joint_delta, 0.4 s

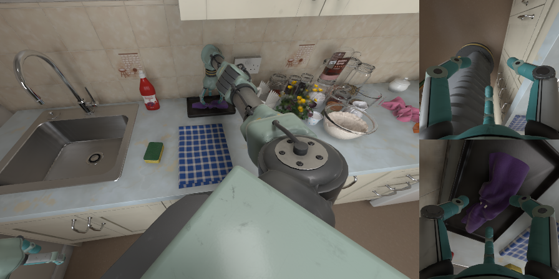R joints 73 45 -45 19 88 -105 -134, 543 -632 968, 2 -2 -100, -72 69 -3, 82, tips 0 -49 147, 43 24 147, -43 25 147. L joints 106 44 -123 125 -114 78 50, 403 210 1000, 0 0 -100, 99 -10 0, 73, tips 0 45 146, 39 -22 146, -39 -22 147. Torso joints 464. Base. Head -50 50. Camera 76 -60 1495, 41 -49 -77, -77 -64 0

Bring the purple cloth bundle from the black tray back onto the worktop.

R511481495459485525474501t500500500i500500500m500500500 L500500500500500500500501t500501500i500500500m500500500 B500500500 E501500
